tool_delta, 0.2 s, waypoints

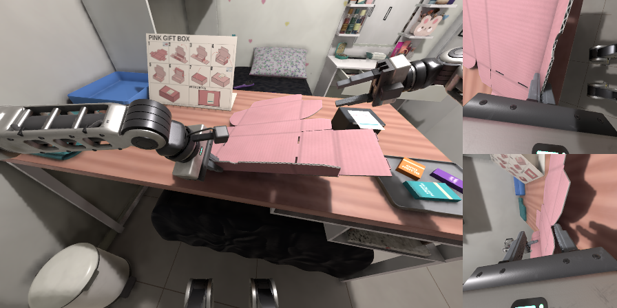R 314 197 431, -88 41 23, 45 88 15, 57. L -34 315 260, 44 84 30, -17 41 -89, 2. Base. Head 0 46. Camera 385, 0 72 70, 100 0 0

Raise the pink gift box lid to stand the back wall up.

R506547503505514531502 L497502499500501499498 B500500500
